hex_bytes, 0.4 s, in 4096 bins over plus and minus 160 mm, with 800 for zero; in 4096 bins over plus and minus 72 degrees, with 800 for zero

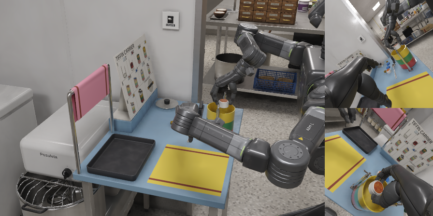R 255 632 1309, 1 100 0, -99 1 17, 37, tips 15 20 124, 24 72 125, 6 72 125, -10 42 56, -22 42 51. L 104 614 1082, 6 86 50, -10 50 -86, 96, tips 15 12 123, 21 -106 124, 4 -106 125, -13 -107 122, -28 -104 102. Base. Camera 1642, 0 45 89, 100 0 0

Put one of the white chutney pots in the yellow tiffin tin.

8017FC85F800800800C5D800800800800800800800800800800800800800800800800800800800800800000800800800800800800800800800800800800800800800800800800
